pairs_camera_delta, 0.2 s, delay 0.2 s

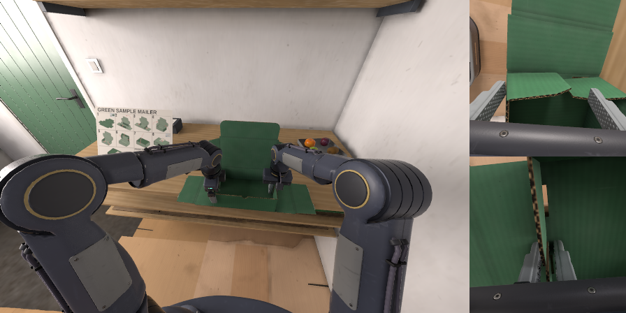R 172 153 702, 0 74 67, -99 -7 8, 15. L -79 127 651, 1 60 80, 4 -80 60, 107. Base. Camera 1415, 1 -79 -61

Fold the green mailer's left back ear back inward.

R: position x=-5 y=-12 z=+3 rotation rx=+1.9 ry=+0.1 rz=-0.1 grip=+27 | L: position x=+0 y=+9 z=+5 rotation rx=-2.0 ry=-0.3 rz=+0.5 grip=-3 | base forward=+0 left=+0 turn_left=+0.0
